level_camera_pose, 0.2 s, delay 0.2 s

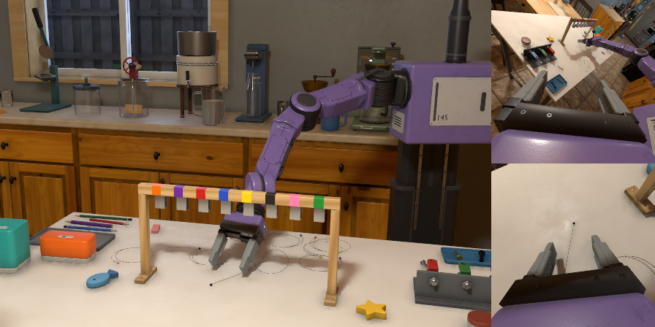R -33 543 1267, -34 66 -67, -89 0 45, 68. L 753 225 1411, -87 43 -24, -40 -32 86, 94. Camera 574, 0 24 97, 100 -1 0
R492636567466566433411500545068 L688556603413543476460468586094

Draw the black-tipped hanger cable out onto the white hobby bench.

R493631570466566433411500545094
